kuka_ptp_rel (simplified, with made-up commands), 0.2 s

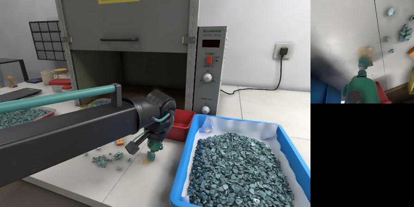R joints 12 86 200 216 11 -85 -19, 936 -146 4, 6 19 -98, -11 98 18, 40. Torso joints 560. Camera 557 -408 373, 78 51 -37, 54 -84 -1

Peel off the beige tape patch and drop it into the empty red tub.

; hold
